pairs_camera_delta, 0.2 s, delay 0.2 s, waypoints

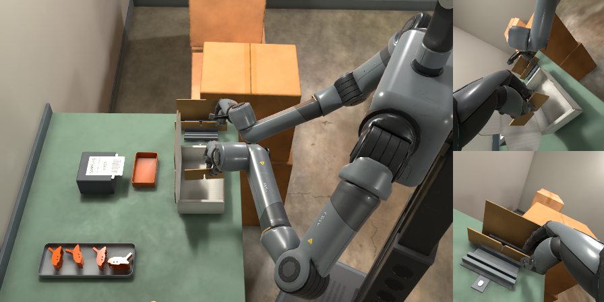R -28 -108 1750, -32 49 81, -1 -86 52, 12, tips 17 32 123, 25 61 125, 6 61 124, -13 40 66. L -39 55 1443, -34 61 72, 1 77 -64, 0, tips 17 -40 124, 24 -55 125, 6 -54 125, -13 -42 57. Base. Camera 1332, 3 -64 -77

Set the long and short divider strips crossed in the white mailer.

R: position x=-4 y=+6 z=+10 rotation rx=+0.0 ry=-0.3 rz=+0.7 grip=-12 thumb thumb_x=+0 thumb_y=+6 thumb_z=+1 index index_x=-1 index_y=-8 index_z=+0 middle middle_x=+0 middle_y=-7 middle_z=+1 ring ring_x=+0 ring_y=+0 ring_z=+0 | L: position x=+1 y=+0 z=+0 rotation rx=+0.0 ry=-0.4 rz=+0.5 thumb thumb_x=+2 thumb_y=-13 thumb_z=-4 index index_x=-1 index_y=+6 index_z=-2 middle middle_x=+0 middle_y=+6 middle_z=-3 ring ring_x=+0 ring_y=-1 ring_z=+0
